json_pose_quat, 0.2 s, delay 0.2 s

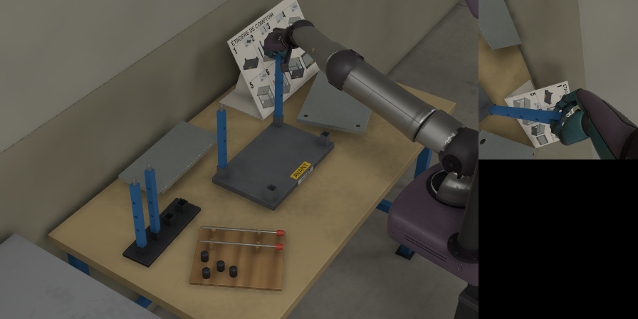R 832 -267 300, 18 -59 -78, 96 28 0, 14, tips 18 38 122, 23 67 125, 4 66 124, -9 40 66, -21 39 60. Base. Camera -482 1318 1564, 53 -56 -63, -73 -69 0
{"arm": {"position": [0.832, -0.267, 0.300], "rotation": [0.264, 0.568, 0.755, -0.195], "gripper": 0.014, "thumb": [0.018, 0.038, 0.122], "index": [0.023, 0.067, 0.125], "middle": [0.004, 0.066, 0.124], "ring": [-0.009, 0.040, 0.066], "little": [-0.021, 0.039, 0.060]}, "base": [0.000, 0.000, 0.000]}

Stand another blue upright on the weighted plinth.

{"arm": {"position": [0.832, -0.267, 0.287], "gripper": 0.000, "thumb": [0.019, 0.057, 0.113], "index": [0.022, 0.057, 0.122], "middle": [0.004, 0.057, 0.120], "ring": [-0.009, 0.040, 0.067]}}
